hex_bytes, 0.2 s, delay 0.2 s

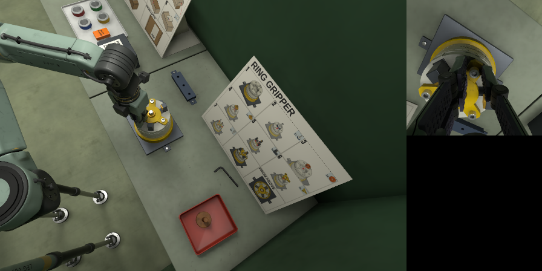R -137 632 289, 0 100 0, -90 0 44, 19. Base. Camera 760, 10 93 35, 99 -11 0

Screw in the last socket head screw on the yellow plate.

8008008008017FF281D7F800800800
